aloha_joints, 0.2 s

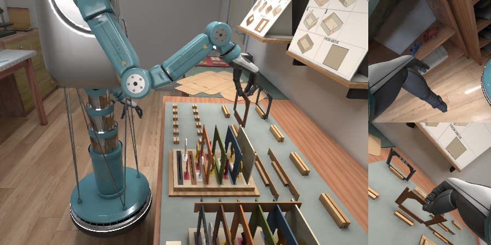R joints 26 25 9 105 20 -89 6, 520 -395 1023, 6 -1 -100, 98 -17 6, 0, tips 15 39 124, 21 54 126, 4 55 125. L joints -9 36 -64 61 -75 -32 138, 144 310 581, -1 0 -100, -100 0 1, 96, tips 15 12 123, 21 -106 124, 4 -106 125. Torso joints 399. Base. Camera 137 -1080 1317, 22 84 -49, 97 -22 5
[-0.155, 0.632, -1.120, 1.067, -1.309, -0.555, 2.415, 1.00, 0.015, 0.012, 0.123, 0.021, -0.106, 0.124, 0.004, -0.106, 0.125, 0.446, 0.433, 0.148, 1.831, 0.345, -1.549, 0.108, 0.00, 0.015, 0.039, 0.124, 0.021, 0.054, 0.126, 0.004, 0.055, 0.125, 0.399, 0.000, 0.000, 0.000]

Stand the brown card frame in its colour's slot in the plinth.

[-0.155, 0.632, -1.120, 1.067, -1.309, -0.556, 2.414, 1.00, 0.015, 0.012, 0.123, 0.021, -0.106, 0.124, 0.004, -0.106, 0.125, 0.533, 0.475, 0.162, 1.883, 0.389, -1.691, 0.119, 0.00, 0.015, 0.043, 0.124, 0.021, 0.052, 0.125, 0.004, 0.054, 0.125, 0.399, 0.000, 0.000, 0.000]
